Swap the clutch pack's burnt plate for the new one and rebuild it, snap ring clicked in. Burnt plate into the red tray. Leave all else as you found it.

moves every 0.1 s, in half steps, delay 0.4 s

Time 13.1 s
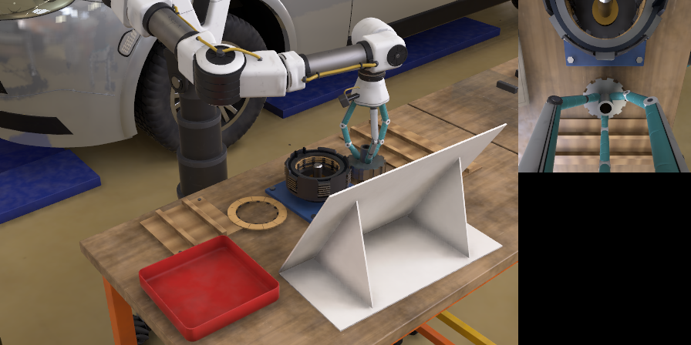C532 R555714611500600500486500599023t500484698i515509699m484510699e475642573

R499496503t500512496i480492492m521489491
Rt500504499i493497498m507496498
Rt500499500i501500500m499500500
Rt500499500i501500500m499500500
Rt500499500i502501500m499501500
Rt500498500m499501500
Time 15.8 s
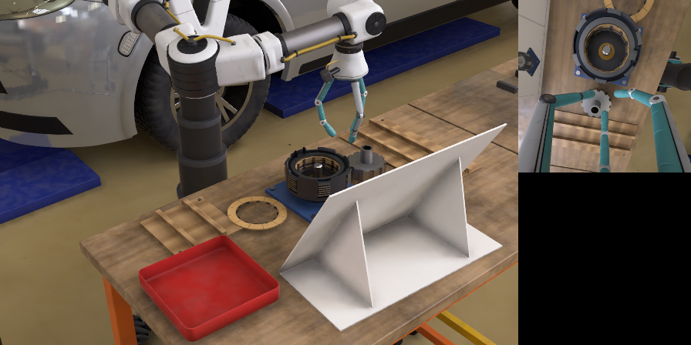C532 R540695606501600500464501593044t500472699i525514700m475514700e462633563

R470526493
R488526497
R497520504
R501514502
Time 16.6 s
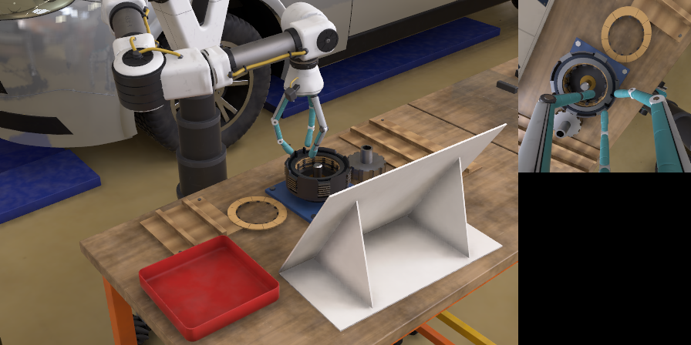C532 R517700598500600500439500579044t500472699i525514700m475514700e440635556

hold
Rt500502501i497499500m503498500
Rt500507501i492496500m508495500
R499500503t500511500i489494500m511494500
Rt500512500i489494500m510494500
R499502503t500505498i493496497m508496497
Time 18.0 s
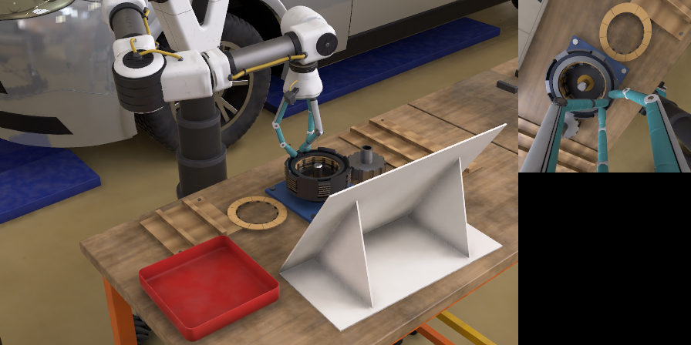C532 R517702599500600500439500579014t500503690i518504698m483504698e440636556

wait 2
R503498501
R500498504
R498496505
R498494505m532489486
R500490504i467491487
R500486504
R502482504
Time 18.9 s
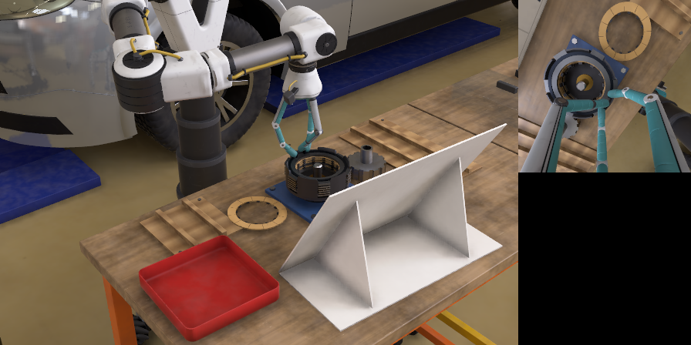C532 R516702599500600500439500579013t500503691i519502698m483502698e440636556

R501484502
R501490502i468493487m533493487
hold
R499502503
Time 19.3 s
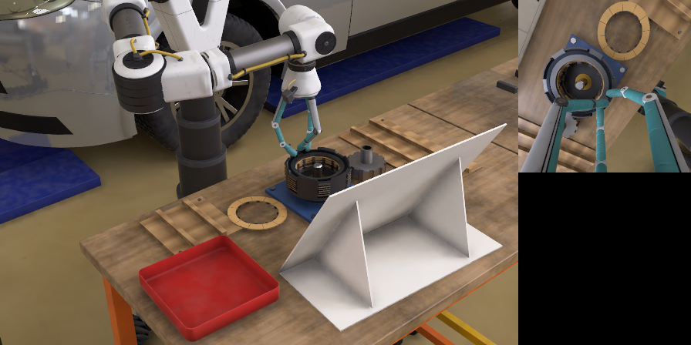C532 R516702600500600500439500579013t500503691i518500697m482499697e440636556

R499506503
R499508503
R501504502
hold
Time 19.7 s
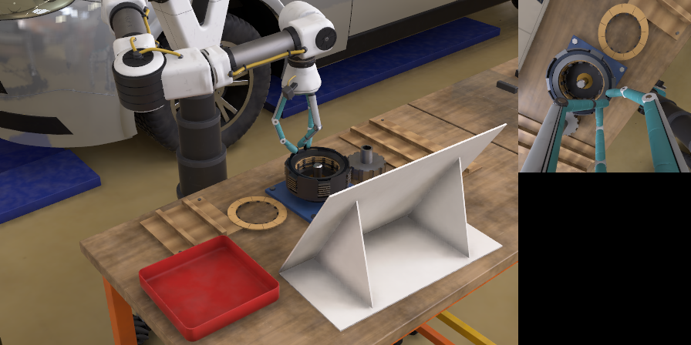C532 R516700600500600500439500579013t500503691i518499697m482498697e440635556

hold
hold
hold
hold
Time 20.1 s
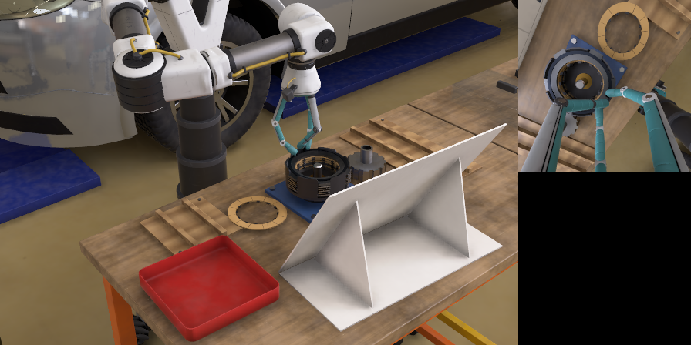C532 R516701600500600500439500579013t500503691i518499697m482498697e440636556

Rt500496502i474491490m526491490
R503500501t500469510i500506502m500506502
R502500499t500440511i539528506m461529506
R504500498t500433506i555538502m444538502
R501492502t500446498i553540497m451536498e496490495
R503486501t500471497i523520496m478519496
R505482497500506500500i505507498
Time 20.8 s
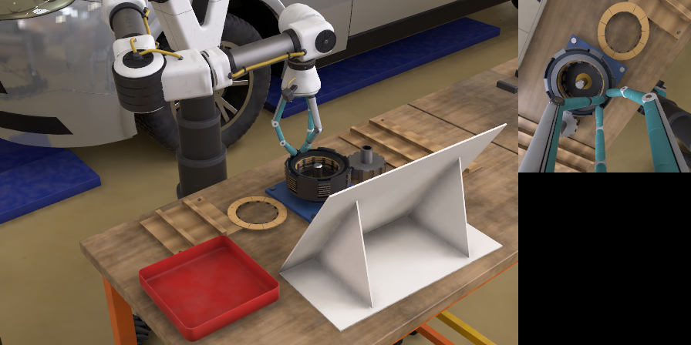C532 R516701600500600500439500579026t500482698i520502699m480501699e440636556

R508484494500512500500
R510486488500518500500i499499500
R513490485500522500500
R514494482500526500500
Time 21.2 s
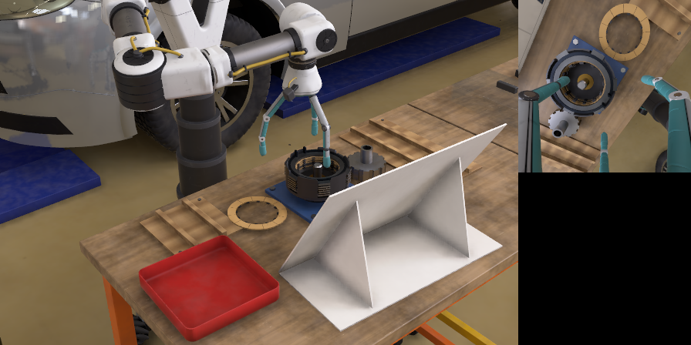C532 R517700599500600500439500579159t500415700i576544699m426542700e440635555

R515496481500526500500
R517496480500528500500
R519496480500530500500
R522498476500534500500
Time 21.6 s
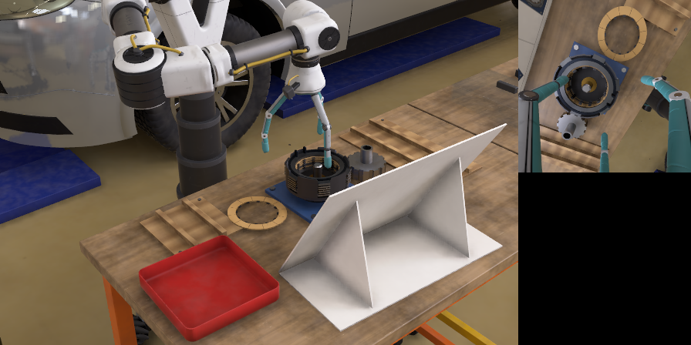C532 R518699597500600500448500585158t500414700i574543699m426542700e441634555

R523504473499538498500
R519514475497538499500
R515526481497534499500
R509538491500522500500
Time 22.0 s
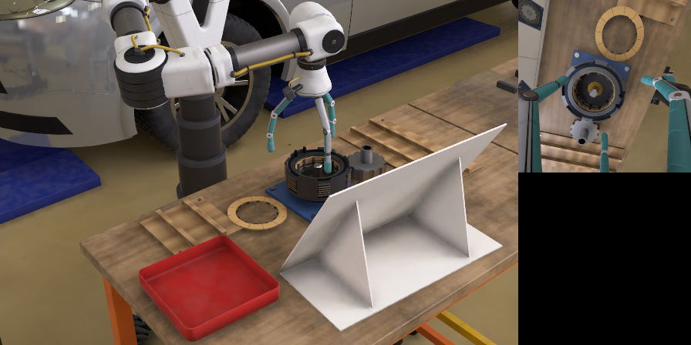C532 R521698593500600500464500593158t500414700i574543699m426542700e441634555

R505546497500510500500
R500544500
R499536503
R499524503
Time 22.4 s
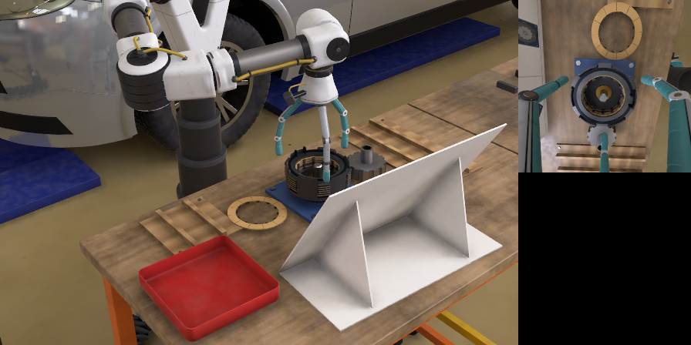C532 R525701588500600500484500599158t500414700i574543699m426542700e442635556

R499516503
hold
hold
hold
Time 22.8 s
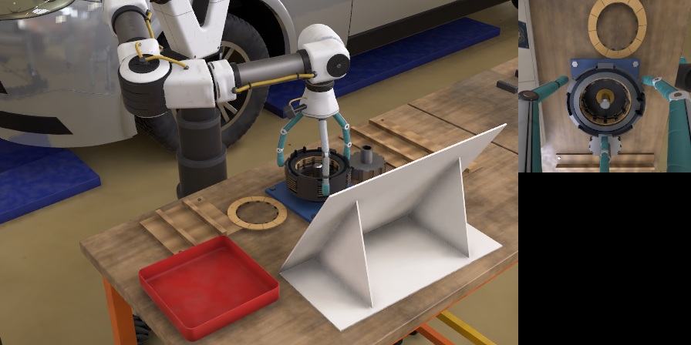C532 R525709588500600500487500599158t500414700i574543699m426542700e442639557

Rt500503500i496498501m502499500
Rt500508500i492495501m507496500
Rt500501500i497499500m502499500
Rt500511501i485492502m515492502
Rt500525502i467481502m533481502
Rt500541500i448470498m552470498
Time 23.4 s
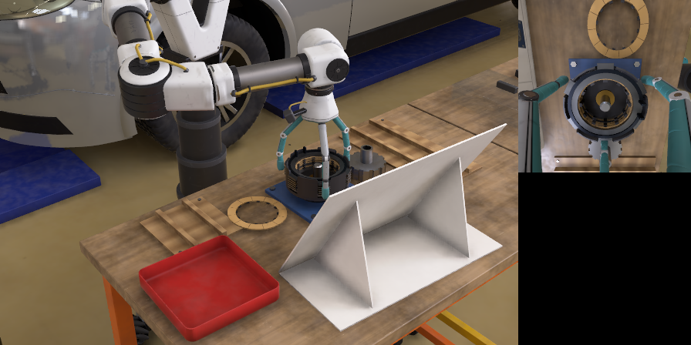C532 R525710588500600500487500599157t500415700i574542699m426542700e442640557

R499496503t500541500i444468496m556468497
hold
R500494504i444467496
R500492504
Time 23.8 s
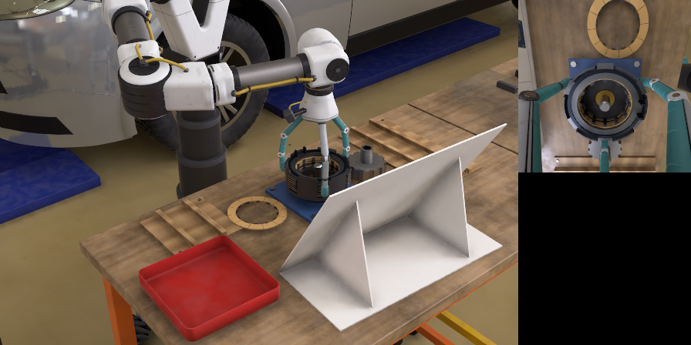C532 R525710588500600500487500599143t500424700i568539700m432539700e442640557

R500480504
R500466504
R500450504500498500500
R501438506500496500500
R506428513500494500500
R516432523500490500500
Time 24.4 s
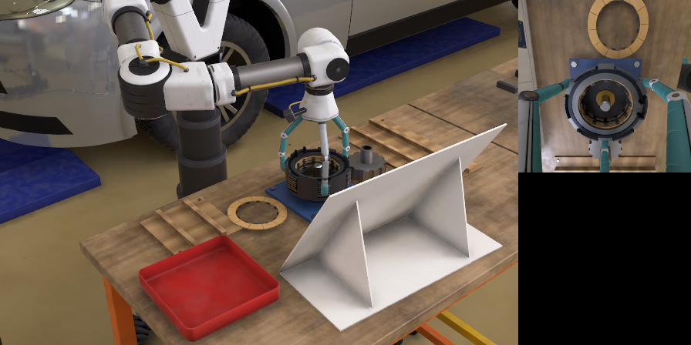C532 R525710588500600500487500599140t500425700i567539700m433539700e442639557

R537446549500486500500
R557464572500484500500
R574480593500480500500
R581492603500480500500i444469496m556469496
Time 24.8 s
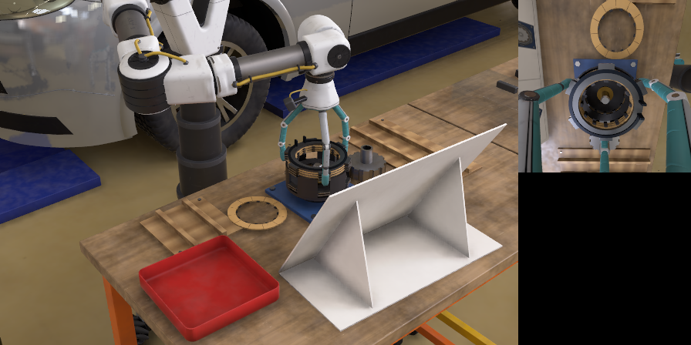C532 R525702588500600500485500599140t500426700i567539700m433539700e443636556

R583498606499478498500
R583500606499478498500
R585500605499478498500
R583500606499478498500
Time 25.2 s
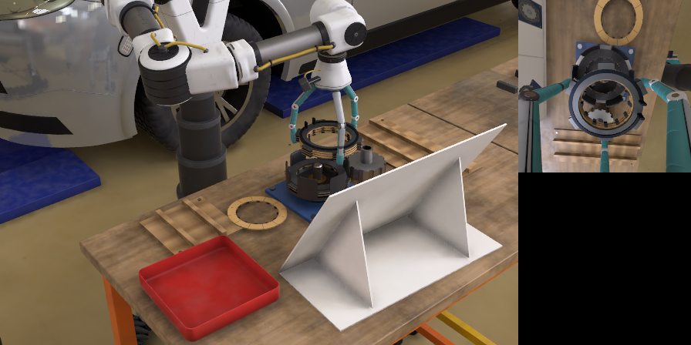C532 R533696598500600500476500597140t500425700i567539700m433539700e455633560

R583502606499480498500
R583502606499480498500
R582508605500480500500
R579518602502478499500
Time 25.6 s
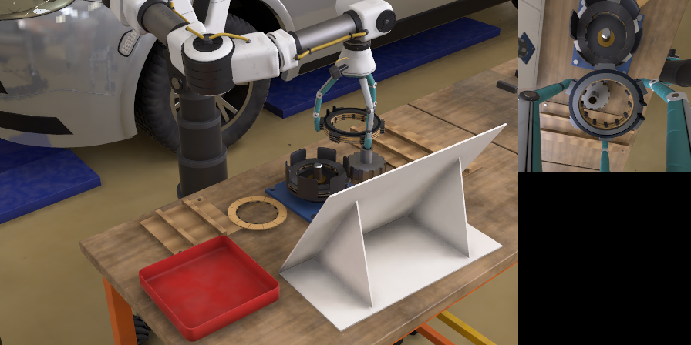C532 R548697615500600500463500593140t500426700i567540700m433540700e473634570

R567540587501478497500
R552558570501480497500
R533568544499484498500m555470497
R516566523499488498500
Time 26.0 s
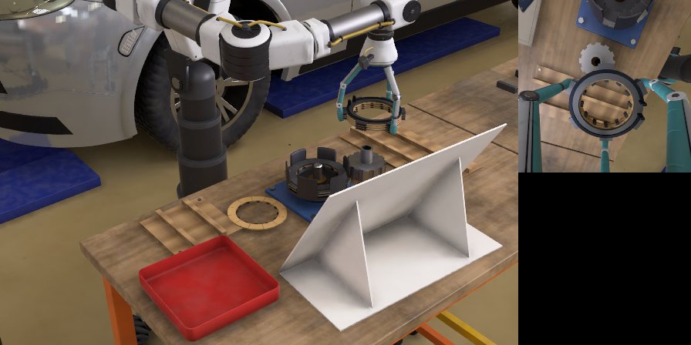C532 R563699633499600499452500588140t500426700i567540700m433540700e490633584

R504554507499492498500
R496538502i444469496m556469496
R497526499
R498520501
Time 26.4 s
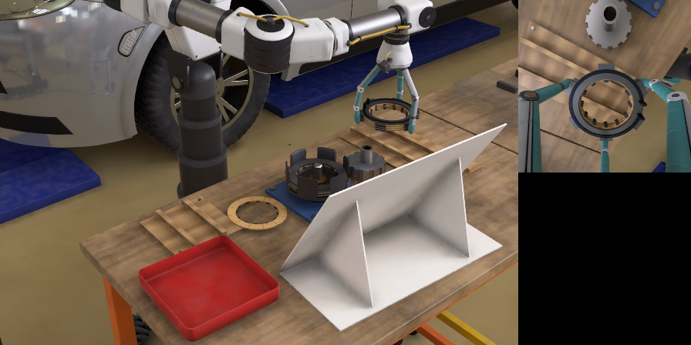C532 R574708646499600500442500581140t500426700i566540700m433540700e499637597

R498514501
R497508504
hold
hold
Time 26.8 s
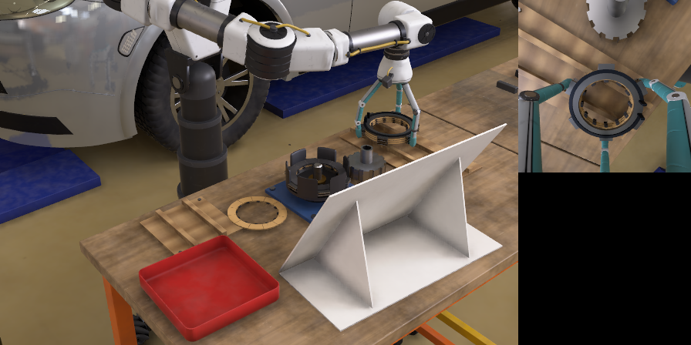C532 R574718647500600499439500579140t500426700i566540700m433540700e499641599

hold
R498502501t500520502i471484502m529484502
Rt500501500i500500501m500500501
Rt500499500i501500500m499500500
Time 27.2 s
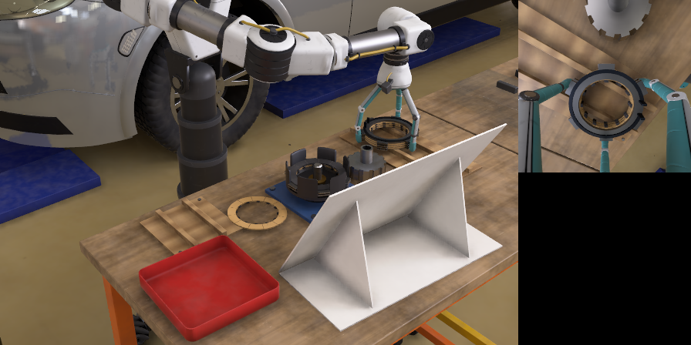C532 R575720647500600499439501579140t500426700i566540700m433540700e499642600

R498496501t500498500i501501500m499501500
R499484503t500498500i501501500m499500500
R499464503t500498500i502501500m499501500
R498434501500502500500t500492500i506503500m495503500
R495412498500506500500i504502500
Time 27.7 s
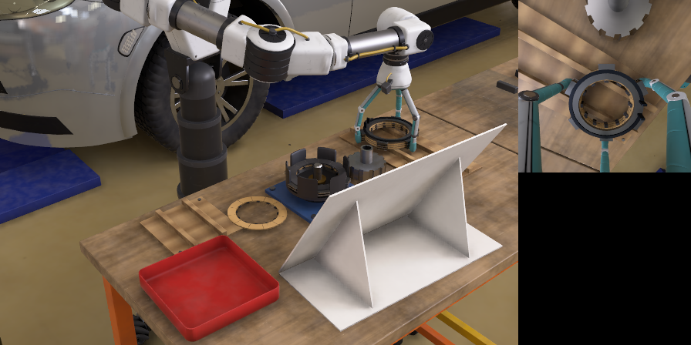C532 R575721646500600499439501579145t500424700i568541700m431541700e499643600

R482404482500510500500i502500500m498501500
R468410467500516500500m501499500
R448430439500520500500
R432450420500522500500
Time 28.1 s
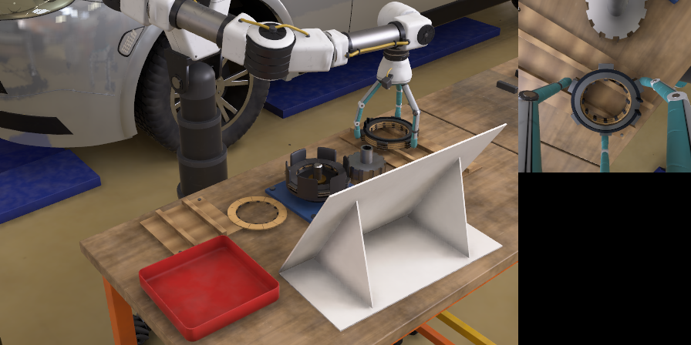C532 R574716647500600500439500579152t500419700i572543700m428543700e499640599

R420472405501522502500
R416484401501522502500
R414492402499524503500
R414494402499524503500
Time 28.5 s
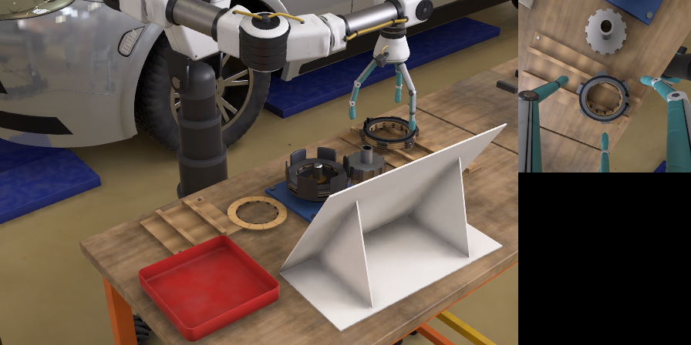C532 R570701641501600500446501584158t500414700i574543700m426543700e496633592

R415494403499524503500
R417494403501524502500
R417494403501524502500
R417496403500522500500
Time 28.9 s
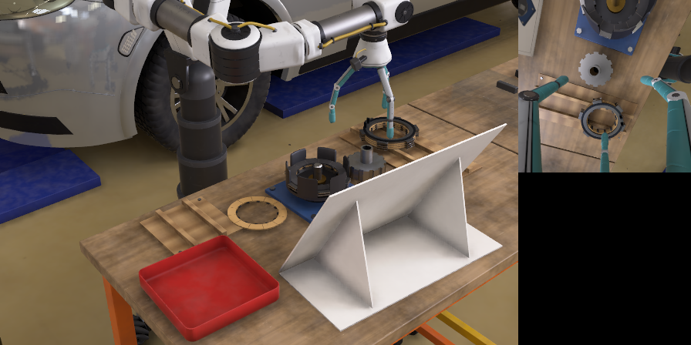C532 R556697624501600500458500591158t500414700i574543700m426543700e481633576

R420498408498522501500
R428500417498520501500
R444504436499516503500
R460510455501512502500
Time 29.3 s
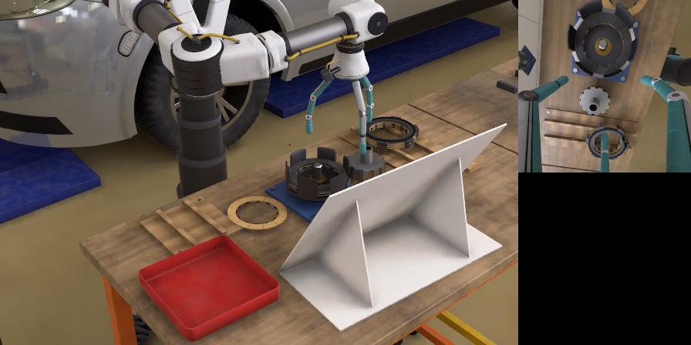C532 R541696607501600500471500596158t500414700i574543700m426543700e464633564

R477514476
R489514487
R496508497498502501500
hold
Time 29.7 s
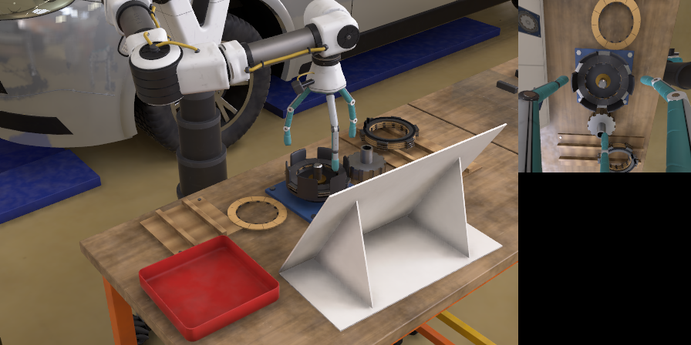C532 R528697592501600500483500599158t500414700i574543700m426543700e447633557

hold
hold
R499504503t500505500i497498500m504497500
R501510502t500511500i492495500m509494500
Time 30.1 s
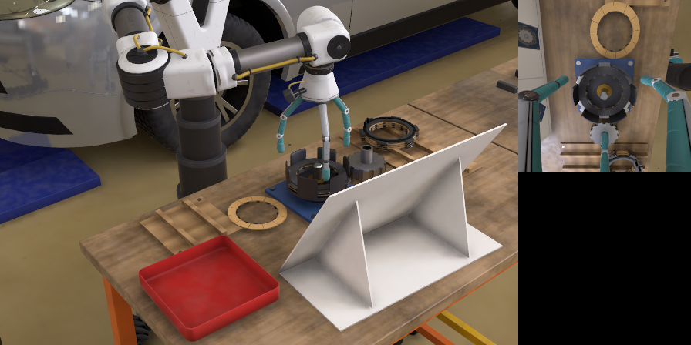C532 R525699588500600500486500599158t500414700i574543700m426543700e443634556

R499516503t500511500i491495500m509494500
R501516502t500511500i491495500m509495500
R500516504t500505500i492495500m504498500
R499516503t500504500i497498500m504498500
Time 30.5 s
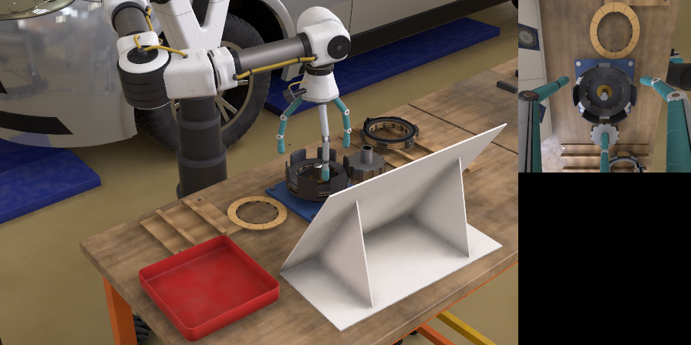C532 R525700588500600500487500599152t500418700i572542700m429541700e443634556

R500516504t500502500i497498500m503498500
R499516503t500510501i489494501m512493501
R499516503t500501500i500500499m501500500
R499516503i502501499m498501499
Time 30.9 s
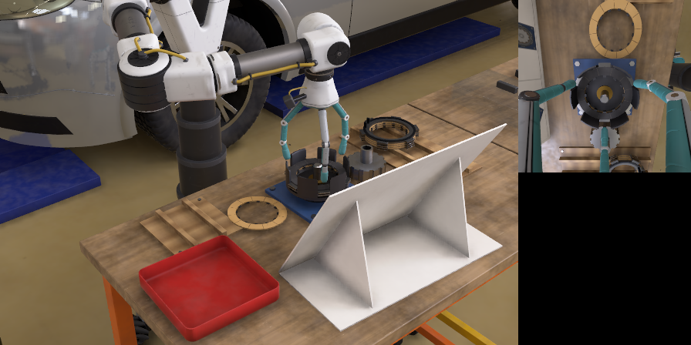C532 R525703588500600500487500599127t500430700i560535700m439535700e443636556

R501516502m495503499
R501518502
R502516504
R500512504
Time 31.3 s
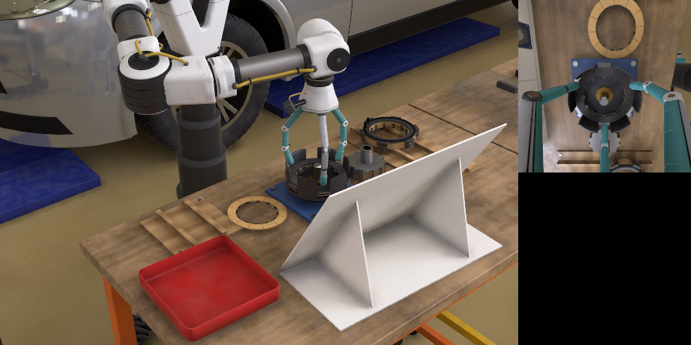C532 R525706588500600500487500599116t500435700i556532700m445532700e442637556

hold
hold
R499504503
Rt500501500i499500501
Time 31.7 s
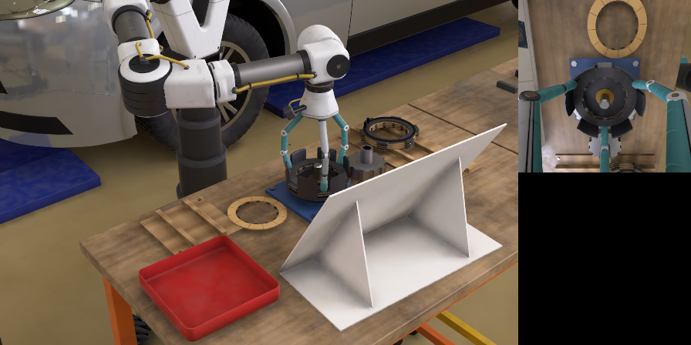C532 R525709588500600500487500599123t500432700i559534699m441534699e442639557

hold
Rt500505500i492496501m507496501
Rt500508501i488493501m511494501
hold
Rt500508501i488493501m511494501
Rt500509500i488493500m512493500
Rt500509499i486492500m512493500
Rt500510500i485491500m514492500
